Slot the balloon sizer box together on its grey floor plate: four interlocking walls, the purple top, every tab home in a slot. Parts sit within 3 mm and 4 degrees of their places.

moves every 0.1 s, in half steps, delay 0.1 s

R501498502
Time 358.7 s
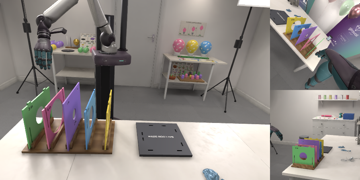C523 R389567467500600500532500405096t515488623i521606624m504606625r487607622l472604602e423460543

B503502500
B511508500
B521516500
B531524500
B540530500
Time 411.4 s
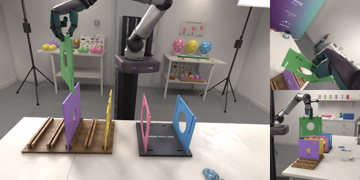C523 R443521399489599493418487444000t515538624i523551625m506551625r490540560l480538554e535476478

R639494485501452498500e531460582
R641498486502452499500e522462577
R641500486502450499500e513466572
R639502485501450498500
R639506485501452498500
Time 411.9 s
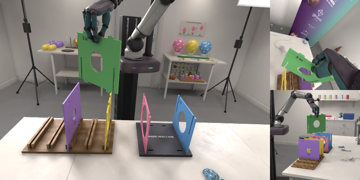C523 R473521396492599491443488419000t515538624i523551625m506551625r490540560l480538554e541468495

R639512485501454498500
R639516485501454498500
R637522485501454498500
R635528486501456498500e498492520
R635534486501458498500e504498509
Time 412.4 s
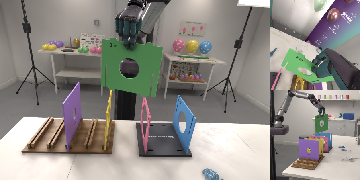C523 R502524392496599490473489404000t515538624i523551625m506551625r490540560l480538554e541463506

R633540486501460498500
R630546487501462498500
R626548488501466498500
R615548489501472498500
R601544489501480498500
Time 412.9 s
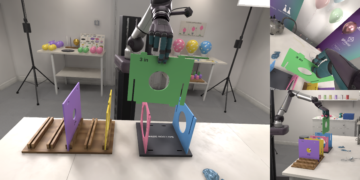C523 R528532389499599490498490401000t515538624i523551625m506551625r490540560l480538554e542463507

R579536491
R560526494
R536514498
hold
R502500501
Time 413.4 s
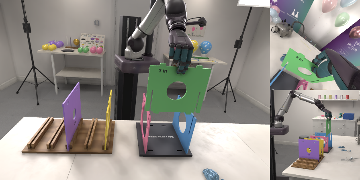C523 R545540387500600490507490401000t515538624i523551625m506551625r490540560l480538554e546466504

hold
hold
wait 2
R493498502
hold
hold
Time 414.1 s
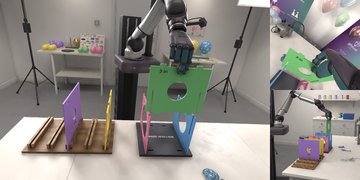C523 R545540387501599490507490401000t515538624i523551625m506551625r490540560l480538554e547467504

R496498501
hold
hold
R498506499e509508496
R498514499
R498518499
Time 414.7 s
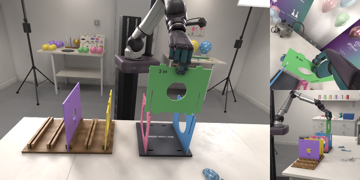C523 R545540387501599490507490401000t515538624i523551625m506551625r490540560l480538554e547467504

R498518501
R496520501
R498528501
R498542501
R498558501
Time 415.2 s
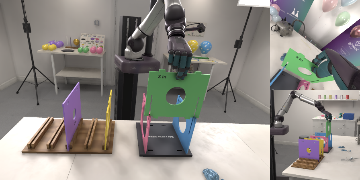C523 R545545387501600490507490401000t515538624i523551625m506551625r490540560l480538554e548468503

R498572501
R498580501
R498578501
R498574501
R496566501
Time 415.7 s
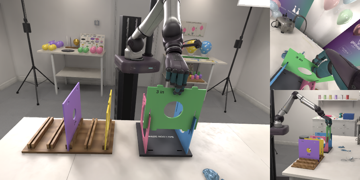C523 R545561387500600490507490401000t515538624i523551625m506551625r490540560l480538554e547470497

R498562501
R497566503
R497572503
R498576501
R498574501
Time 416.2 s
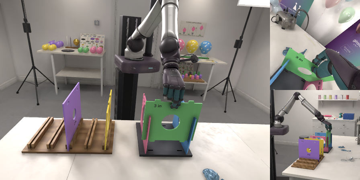C523 R545576387500600490507490401000t515538624i523551625m506551625r490540560l480538554e543472490

R498562501
R498548501
R498534501
R498522501
R498514501
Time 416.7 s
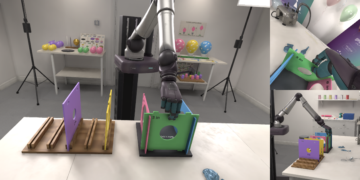C523 R545587387500600490507490401000t515538624i523551625m506551625r490540560l480538554e536475481

R498510501
hold
hold
hold
Rt503526488i497485493m499487493l499500500
R498500501t501509497i499495498m500496498l499500500
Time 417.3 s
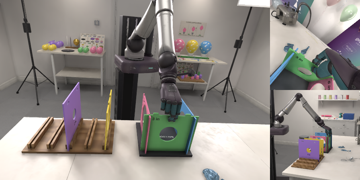C523 R545589387501599490507490401000t515538624i523551625m506551625r490540560l480538554e534475479

Rt500499500i502501500m499501500l501500500
R495494503t500497500i503503500m498503500l501500500
R495474503500502500500t500496500i501505500m499505500
R493452504499506502500t500484500i501518500m500516500r500500502l500500502
R476440510499520502500t500486500m500517500
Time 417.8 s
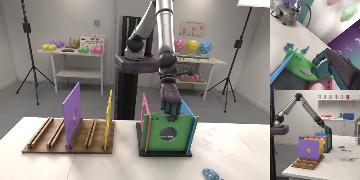C523 R545588387501600490507490401004t515534624i522554625m506554625r490540560l479538554e535475480

R458442517499534502500t500492500r500500502l500501504e626526575
R442454521499544502500m500505500r500500502e628544569
R435466523498550501500r500500502l500501503e619558557
R433478525498550501500r500500502e606568545
R433486525498550501500r500500502
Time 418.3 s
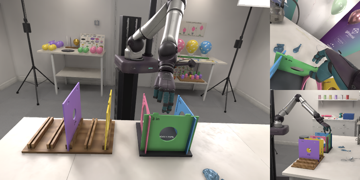C523 R538579389498600490488490401034t515522624i523571625m506571625r490540563l479539558e557480493

R433492523498550501500
R436494521499550502500
R436494521499550502500
R438496522499550502500
R438496522499550502500
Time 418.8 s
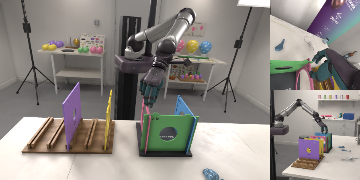C523 R523576394493599491450489414034t515522624i524571625m506571625r490540565l479539560e574496498

R440498522498550501500
R438498520499550502500
R438500520499550502500e521582479
R436500521499550502500e510572472
R435500523499550502500e503566468
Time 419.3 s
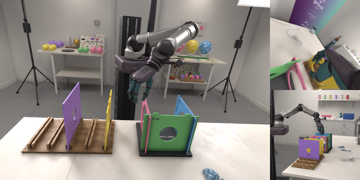C523 R510576398490599493423487437034t515522624i524571625m506571625r490540565l479539560e581512496

R433498523498550501500
R431498522499550502500
R429500524499550502500
R426500525499548502500
R428502525500544500500
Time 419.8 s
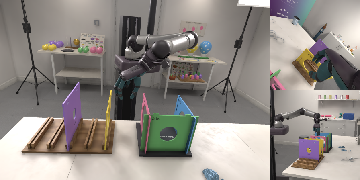C523 R497576403486599496406486469034t515522624i524571625m506571625r490540565l479539560e580523489

R433502525498538499500
R440504522500528500500
R447504518e484514475
R463504512
R479502509500502500500
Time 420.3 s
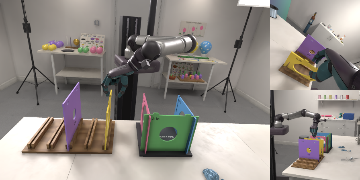C523 R484576408486599499401486493034t515522624i524571625m506571625r490540565l479539560e575527481

hold
hold
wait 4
R500500500
hold
hold
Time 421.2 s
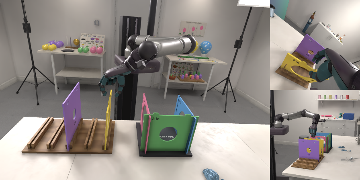C523 R482577409485599500401485494034t515522624i524571625m506571625r490540565l479539560e575528480

hold
R496512501t500504500i500495500m500496500
R493526502499500498500
R491540502i500495500m500496500
R489544501t500503500i500495500m500496500
R491540502t500503500i500495500m500496500
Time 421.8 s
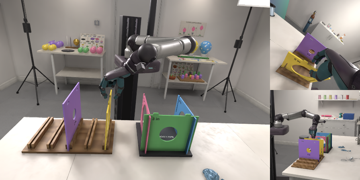C523 R481580408486599499401486494026t515526624i524566625m506567625r490540565l479539560e574529479

R493532502i500495500m500496500
Rt499503500i500495500m500496500
R496508501t499503500i500495500m500496500
Rt500504500i500495500m500496500
Rt500504500i500495500m500496500
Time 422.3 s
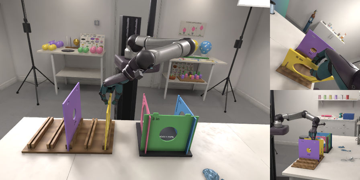C523 R480586408486599499401486494015t515530624i524558626m506561625r490540565l479539560e574531479

Rt500504500i500495500m500496500
Rt500504500i500495499m500496500
Rt500504500m500496500
Rt500499500i500499500m500496500
Rm500496500
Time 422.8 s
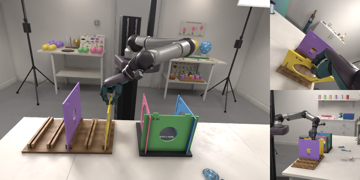C523 R480587408486599499401486494004t515534624i524552625m506555625r490540565l479539560e574531478

Rt501513495i498493497m500496497r500501499l500500499
Rt503528489i496487494m499490494r500500497l500500497
Rt505536482i495483491m499486490l501500497
Rt505534483l501499496
Ri496482491
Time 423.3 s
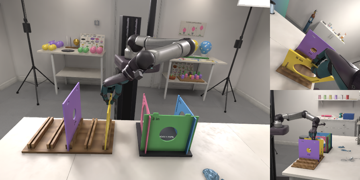C523 R480587408486599499401486494000t515538623i523551625m505552624r491540563l479539557e574532478

hold
hold
hold
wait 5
R499486502
R499470502
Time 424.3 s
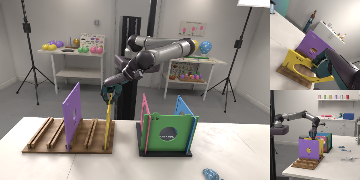C523 R480587408486599499401486494000t515538623i522552625m506552624r491540562l479538555e574532478

R499450502
R499438502e498476501
R499440502
R499452502
hold
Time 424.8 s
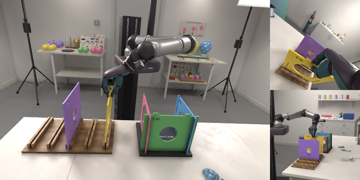C523 R480576409486599499401486494000t515538623i522552625m506552624r491540562l479538555e574527479

hold
R498496501
hold
hold
R509470505
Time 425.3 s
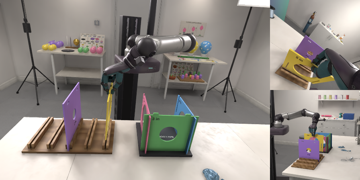C523 R481574408486599499401486494000t515538623i522552625m506552624r491540562l479538555e574526479

R522442510500496500500
R534414514500482500500
R538406519500468500500e521432558
R538404519501456498500e518420568
R536410519501452498500
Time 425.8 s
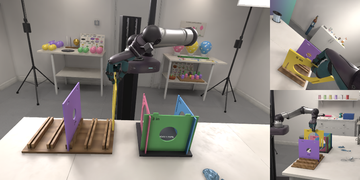C523 R486561410487599498402486483000t515538623i522552625m506552624r491540562l479538555e576518485

R535414516501450498500
R533420516501450498500
R535426516501450498500
R536430519501450498500
R540434520501450498500
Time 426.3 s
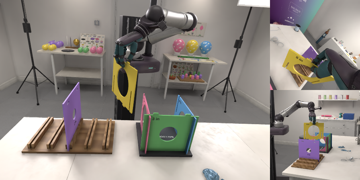C523 R494544414490599494415488449000t515538623i522552625m506552624r491540562l479538555e577499501

R544438521501448498500e470418585
R550446522499448498500
R554452524499450498500
R559464525501450498500
R563474526501450498500
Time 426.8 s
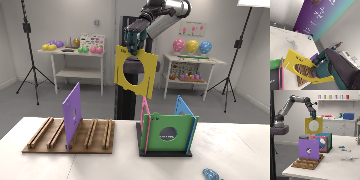C523 R505532418494599490439488422000t515538623i522552625m506552624r491540562l479538555e571482519

R569490528501450498500
R570500530501450498500
R572510531501450498500
R574516531501450498500
R576522532501450498500
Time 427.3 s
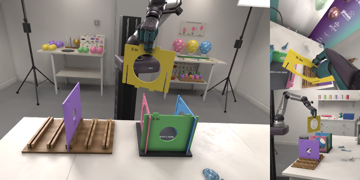C523 R520531423498599490470489405000t515538623i522552625m506552624r491540562l479538555e560470536

R578528533501450498500
R577532530501454496500
R573534529501460496500
R563530526501472498500
R552526521
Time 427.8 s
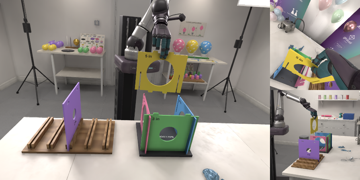C523 R537537430503599490503490401000t515538623i522552625m506552624r491540562l479538555e545462545

R533516516
hold
hold
hold
hold
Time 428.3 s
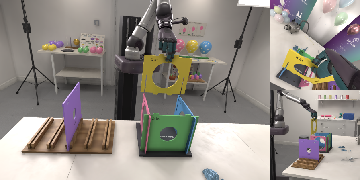C523 R543540432503599490507490401000t515538623i522552625m506552624r491540562l479538555e544461547

R498506499
R500512500
R498518501
R498518501
R496522501
R496528501e492492483
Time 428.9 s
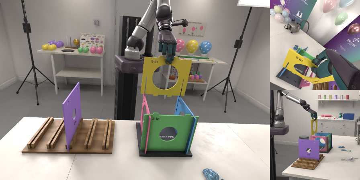C523 R543542432503599490507490401000t515538623i522552625m506552624r491540562l479538555e543461546

R496544501501500498500e483488472
R496558499e474482459
R496574499e464480444
R496580499e457478432
R498580501e450480426
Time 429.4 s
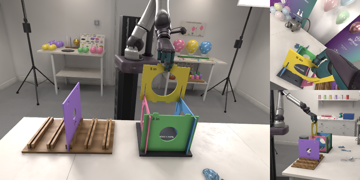C523 R543552432504600491507491401000t515538623i522552625m506552624r491540562l479538555e539458539

R498572501e445482424
R497560503
R498550501
R498544501
R498548501
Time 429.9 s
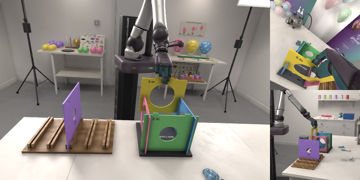C523 R542567432504600491507490401000t515538623i522552625m506552624r491540562l479538555e529455524

R499552502
R499558502
R501564502
R501564502
R501554502
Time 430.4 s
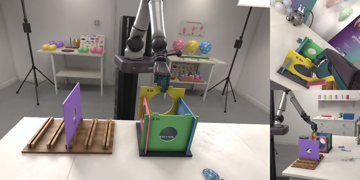C523 R542579431503599491507490401000t515538623i522552625m506552624r491540562l479538555e523456509

R499540502
R498528501499500498500
R498520501
R498514501
R498508501
